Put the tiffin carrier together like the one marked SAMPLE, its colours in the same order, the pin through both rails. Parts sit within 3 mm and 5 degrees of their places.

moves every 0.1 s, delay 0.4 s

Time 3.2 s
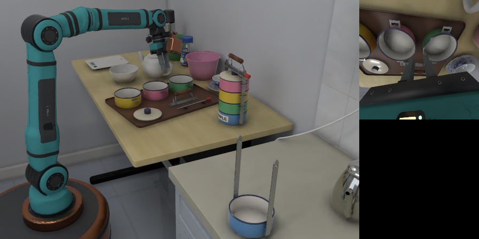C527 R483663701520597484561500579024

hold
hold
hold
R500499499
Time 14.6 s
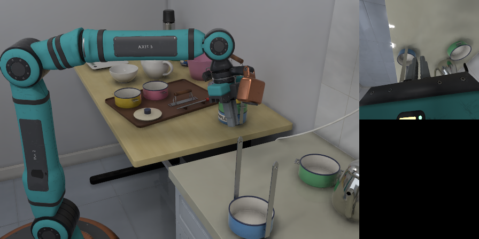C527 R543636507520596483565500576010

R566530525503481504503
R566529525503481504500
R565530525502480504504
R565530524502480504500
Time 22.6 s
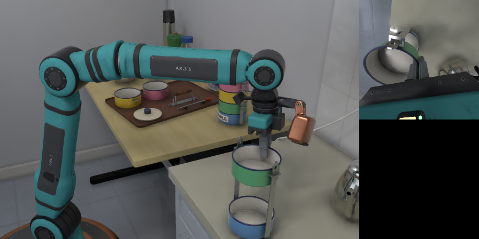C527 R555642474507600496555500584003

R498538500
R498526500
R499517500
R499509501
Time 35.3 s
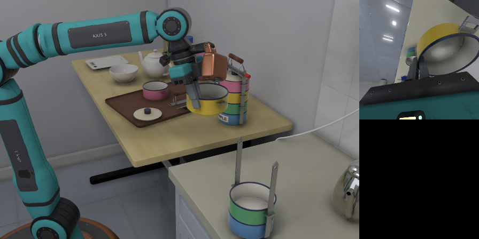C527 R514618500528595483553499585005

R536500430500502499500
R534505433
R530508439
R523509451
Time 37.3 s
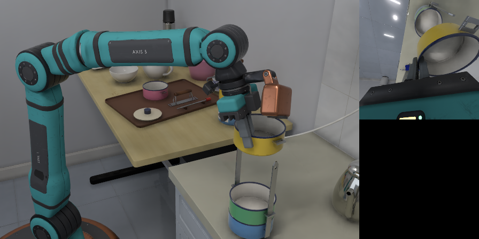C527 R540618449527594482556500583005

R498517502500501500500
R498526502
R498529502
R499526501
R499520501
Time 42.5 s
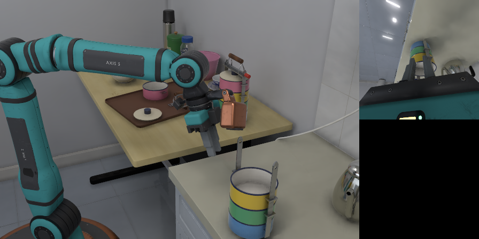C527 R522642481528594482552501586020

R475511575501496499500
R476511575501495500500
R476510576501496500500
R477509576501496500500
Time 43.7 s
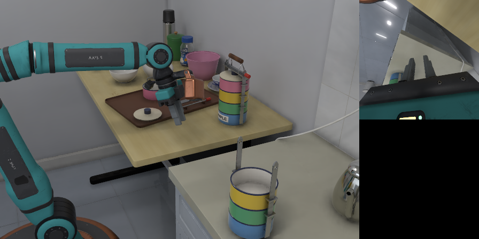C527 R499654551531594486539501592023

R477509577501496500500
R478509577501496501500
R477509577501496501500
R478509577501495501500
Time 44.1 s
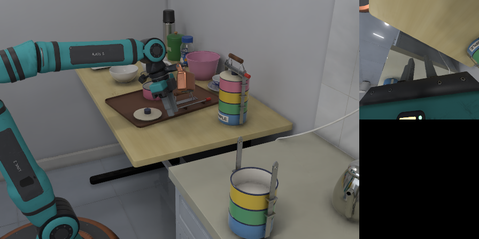C527 R493656571532594487536500593026

R477508577501495500500
R478509577501495500500
R477509577501496500500
R477509577501496501500
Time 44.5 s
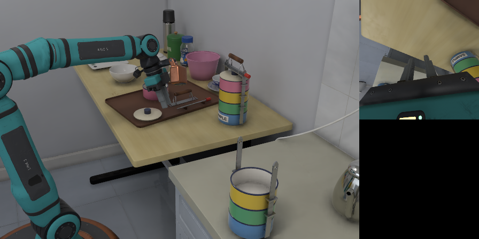C527 R486659594533594488532500595026

R477509577501496501500
R478509577501496500500
R478509576501496500500
R478509576501496500500
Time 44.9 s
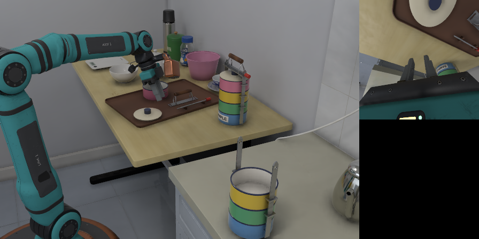C527 R479662620533594490527500596026

R478509576500496500500
R478509576500496500503
R479509573500496500500
R480508567501496501500
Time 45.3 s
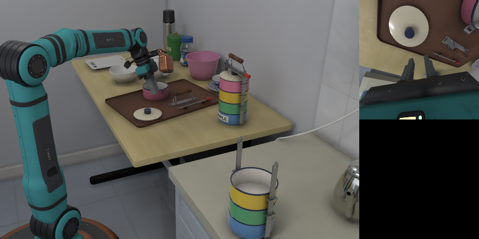C527 R473665640534594492524500597026

R484506553501497501500
R488504539
R493501522501498500500
R496500511
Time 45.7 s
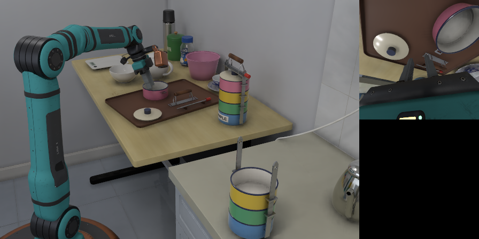C527 R467668663534594492520501598029

hold
hold
hold
hold
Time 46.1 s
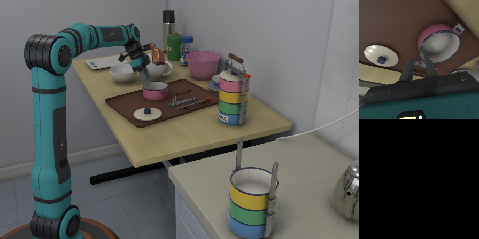C527 R463670675534594494517500598029

hold
hold
R500498498
R500498497
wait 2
R499499498
hold
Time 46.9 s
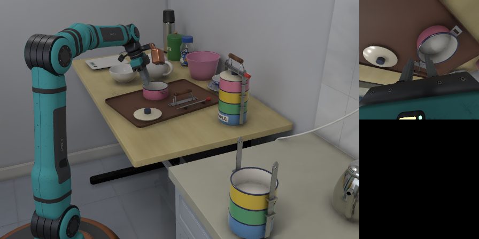C527 R463670676534594494517500599029

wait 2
R504509498500500500493
R508521497500500500491
R512532497
R513536497
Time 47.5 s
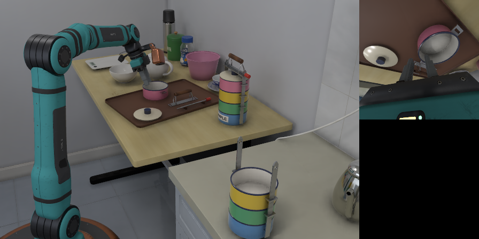C527 R463670675534594494517500599029

R512531497
R509525497
R505514497
R502507498
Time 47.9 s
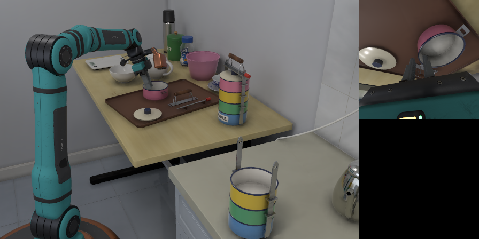C527 R465676675534594494517500599020

hold
hold
hold
R499498499500501500480
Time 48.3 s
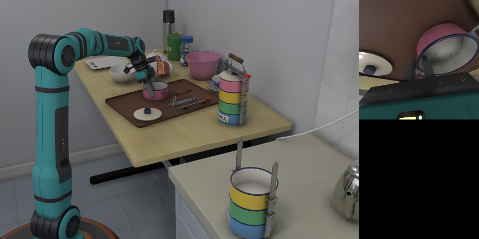C527 R468684674534594494517500599020

hold
hold
hold
hold
hold
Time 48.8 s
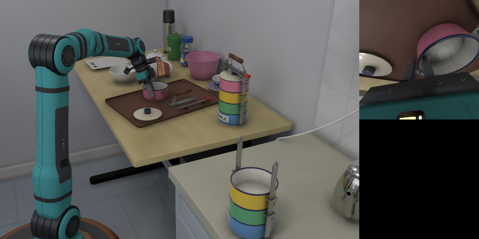C527 R469684674534594494517500599009

R499483499
R500466497
R503448487
R507440474
R513446458
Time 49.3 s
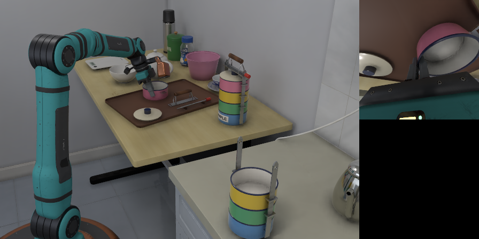C527 R468684674534594494517500598005

R518456444
R521466435
R522471430500501499500
R522474428
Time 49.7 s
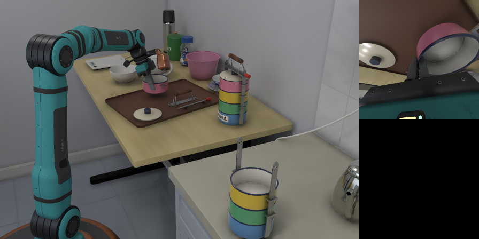C527 R470671670534594494517500598005

R522475427500502499500
R522476427
R522476427
R522476427500501500500
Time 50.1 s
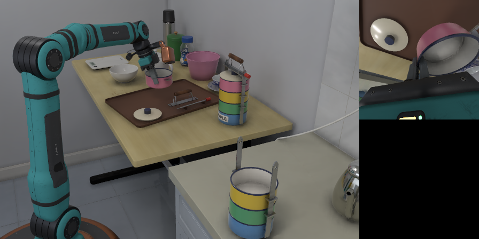C527 R475661654534594494518500598005

R523475427
R523475427500501500500
R523476427
R522476427500502499500
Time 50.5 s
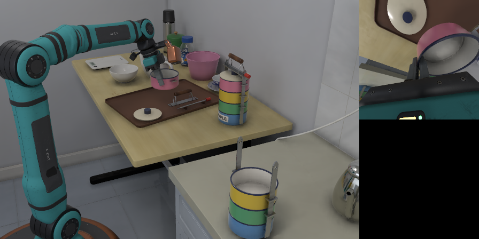C527 R482654632534594494519500598005

R523476427
R523475427
R523475427
R523475427
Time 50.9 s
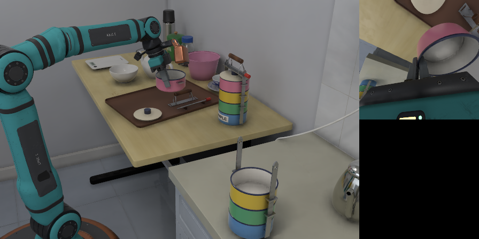C527 R489647611533594494520500598005

R523476427499501499500
R523476428499502500500
R523476428
R523476428
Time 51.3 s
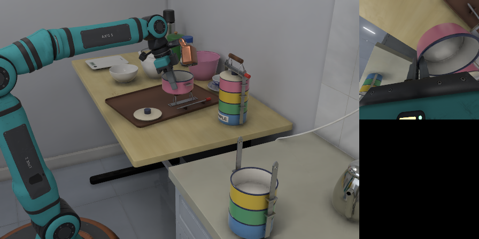C527 R496640589533594494521499598005

R523475427500501499500
R523476427
R523475427500502499500
R523476427
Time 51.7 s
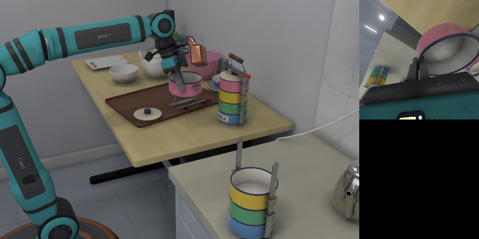C527 R504633567533594493522500598005

R523476427
R523478426
R524479426499501500500
R524482426
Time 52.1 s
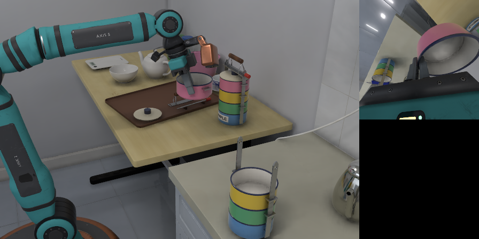C527 R511626545533594493523499597005

R524483426499502499500
R525486425
R525488425
R525491424
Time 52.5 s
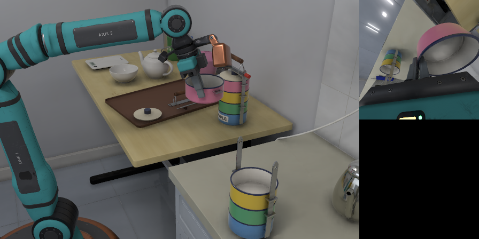C527 R518620524533594493524499597005

R526493425500501500500
R526496424
R526498425500502500500
R526501425
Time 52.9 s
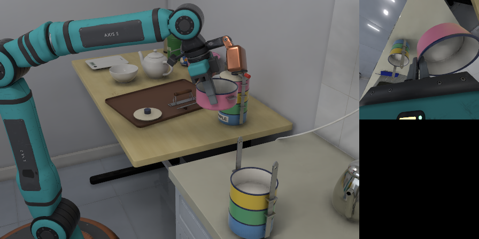C527 R526615499533594492525499597005

R526503426
R525505429499501500500
R523507435
R518506449
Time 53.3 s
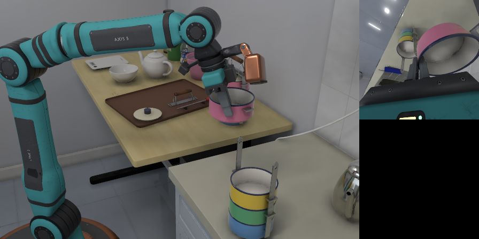C527 R533614479533594492526499597005

R513505463
R507502479500501499500
hold
hold
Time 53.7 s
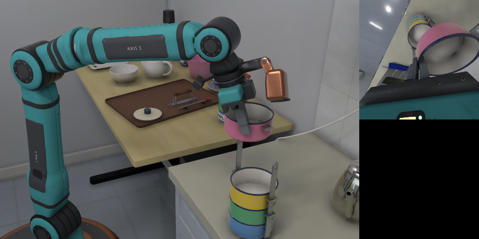C527 R542616455532594491527500596005

hold
hold
hold
R498499501
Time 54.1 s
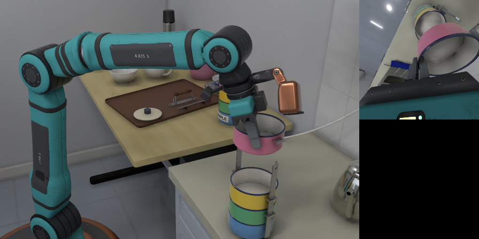C527 R545617447533594491528500596005

R498499502
R498499503
hold
hold
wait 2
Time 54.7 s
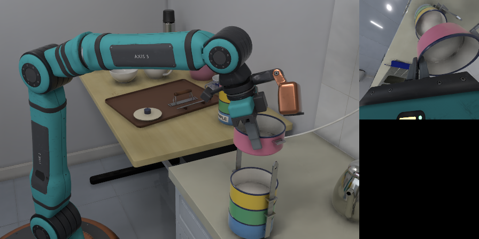C527 R544617447533594491528500596005

R498507501
R498517500
R498526500
R499529500
R499525501
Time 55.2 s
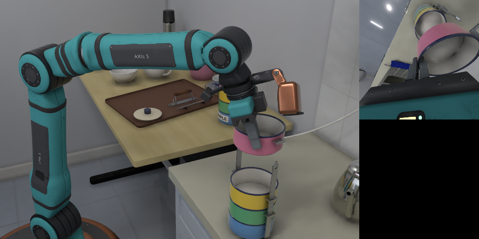C527 R544618448533594491528500596005

R499519501
R498511501
R498505501
hold
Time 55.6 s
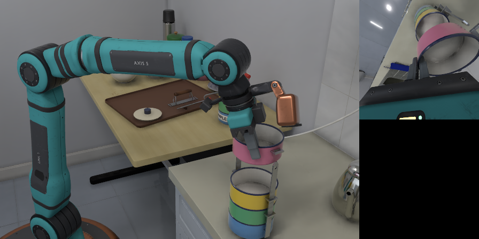C527 R544625447533594491528500596005

hold
hold
R499503501
R499507501
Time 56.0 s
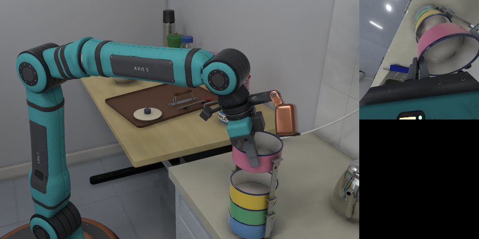C527 R544630447533594491528500596005

R499512501
R499516501
R499523501
R499529501
R498530502
R498526501
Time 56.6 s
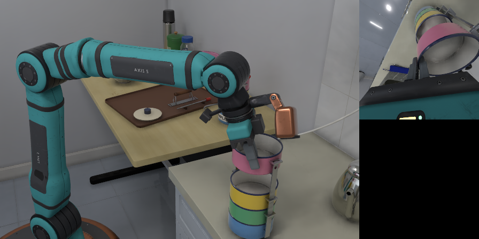C527 R544632447533594491528500596005

R498520501
R499514501
R499508501
hold
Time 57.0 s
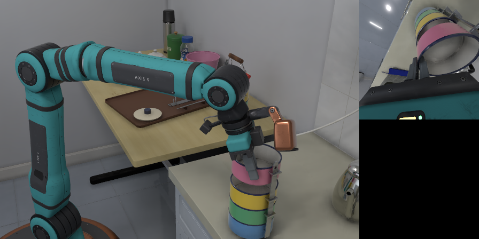C527 R544641447533594491528500596005

hold
hold
R499500501500501500515
hold
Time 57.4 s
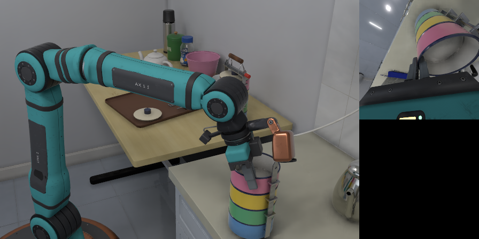C527 R544646447533594491528500596005

hold
hold
hold
hold
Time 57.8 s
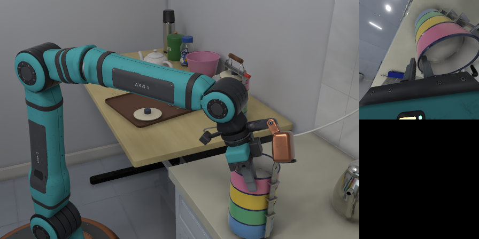C527 R544646447533594490528500596020

R498482501
R498465501
R496445504
R492435510500499500500
R482440524500497500500
R471452538500494500503
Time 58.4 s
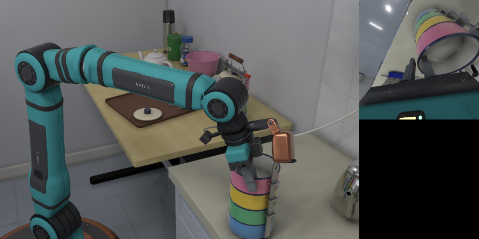C527 R544645448533594490529500596020

R462476551500491500500
R458496559500488500500
R458512563500486500500
R459519565501486500504
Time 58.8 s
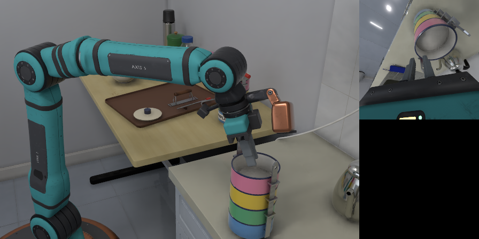C527 R542627451533594491527500596020

R460521567501486501500
R462521568501486501500
R464521570500486500500
R466520571500485500504
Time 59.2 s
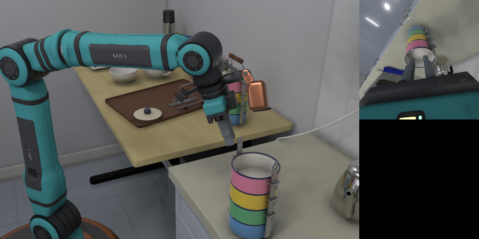C527 R530625468534594494516500599027

R467520572500485500500
R468519572501485500500
R469519572501486500500
R469519572501486500504
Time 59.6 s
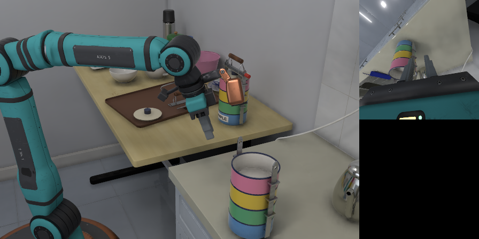C527 R519632489534594499501500600031

R470519572501486500500
R470519573501486500500
R471519573501485501500
R470518573501485501504
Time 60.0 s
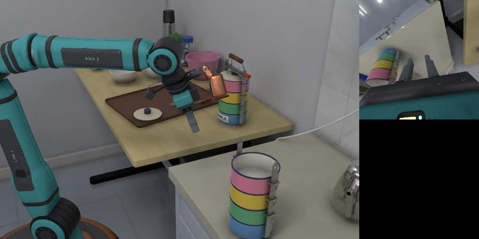C527 R510638510534594504486501599035

R471518573501485501500
R471518573501486500500
R471518573501486500500
R471518573501486500503
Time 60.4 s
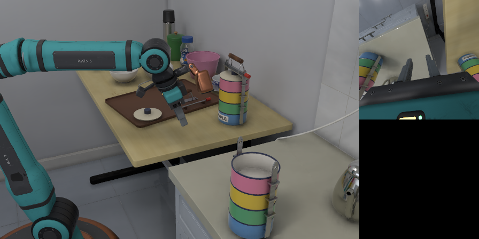C527 R501645532532594509471501596039

R470518574501485500500
R470518574501485500500
R470519574501485500500
R471519574501486501504
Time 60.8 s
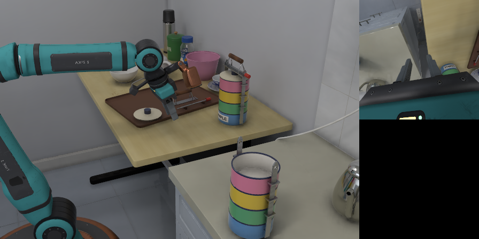C527 R492651554530594513457501590042

R470518574501486501500
R471518574501486501500
R470518573501485500500
R470519573501485500504
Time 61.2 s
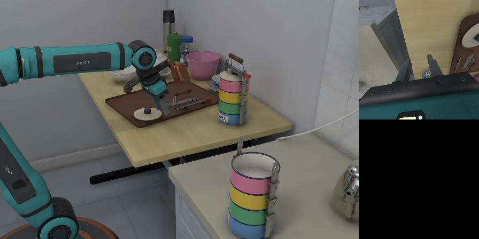C527 R484656576528594517444501583046

R470519574502485501500
R470518573501486501500
R472518570501487501500
R474516565501488501500
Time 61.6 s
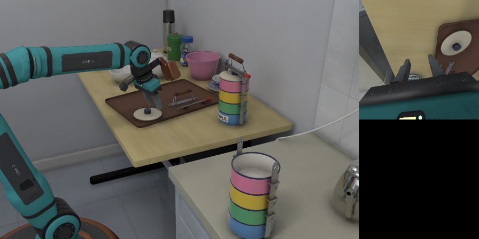C527 R475662598525594521432501574050

R479513552501490500500
R484509539501492500503
R490504523
R495501512
